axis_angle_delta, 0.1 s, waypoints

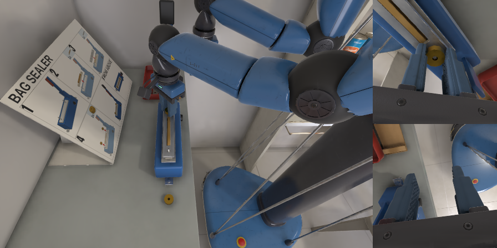R 319 -317 146, 0 0 -100, -100 1 0, 46. L 430 -161 103, -1 -5 -100, 64 -77 3, 24. Base. Camera 423 260 518, -8 -65 -76, -100 7 5

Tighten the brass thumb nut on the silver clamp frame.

right position: 0.0 0.0 0.0; rotation: -0.28 0.27 -0.92 0.6
left position: 0.1 0.0 0.0; rotation: -0.02 -0.07 -1.00 36.2; gripper: 3.9
base: 0.0 0.0 0.0
